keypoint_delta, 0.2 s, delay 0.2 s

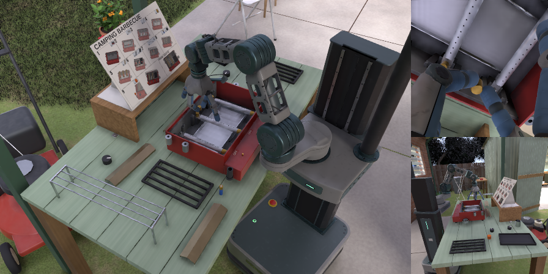R -31 984 1122, 2 100 1, -72 2 -70, 10, tips 0 -15 157, 98 0 156, 0 14 157, -98 0 155. Base. Camera 1167, -1 72 69, 100 1 0

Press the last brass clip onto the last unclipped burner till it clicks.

R436523471487501495508500503t500505498i500500500m500491496r500500500 B500500500
